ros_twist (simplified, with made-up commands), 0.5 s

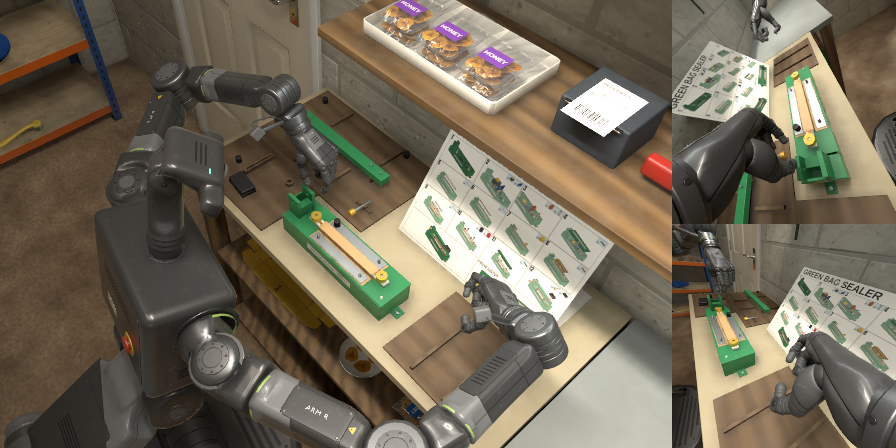R 525 -304 948, -28 44 -85, 64 75 18, 21, tips 16 22 106, 17 72 108, 6 43 74, -10 40 66, -22 39 59. L 441 126 943, -4 -2 -100, -42 91 0, 16, tips 15 -25 125, 15 -68 125, 7 -44 74, -10 -40 66, -22 -39 60. Base. Camera -15 -746 2000, 32 55 -77, 86 -51 0

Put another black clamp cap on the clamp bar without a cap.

right_twist: {linear: {x: 0.000, y: 0.001, z: 0.000}, angular: {x: 0.00, y: 0.00, z: 0.00}}
right_gripper: {position: 0.020}
right_thumb: {thumb_x: 0.000, thumb_y: 0.000, thumb_z: 0.000}
right_index: {index_x: 0.000, index_y: 0.000, index_z: 0.000}
right_middle: {middle_x: 0.000, middle_y: 0.000, middle_z: 0.000}
right_ring: {ring_x: 0.000, ring_y: 0.000, ring_z: 0.000}
right_little: {little_x: 0.000, little_y: 0.000, little_z: 0.000}
left_twist: {linear: {x: -0.061, y: 0.259, z: -0.009}, angular: {x: -0.07, y: 0.15, z: 0.01}}
left_gripper: {position: 0.016}
left_thumb: {thumb_x: 0.000, thumb_y: 0.000, thumb_z: 0.000}
left_index: {index_x: 0.000, index_y: 0.000, index_z: 0.000}
left_middle: {middle_x: 0.000, middle_y: 0.000, middle_z: 0.000}
left_ring: {ring_x: 0.000, ring_y: 0.000, ring_z: 0.000}
left_little: {little_x: 0.000, little_y: 0.000, little_z: 0.000}
cmd_vel: {linear: {x: 0.000, y: 0.000}, angular: {z: 0.000}}
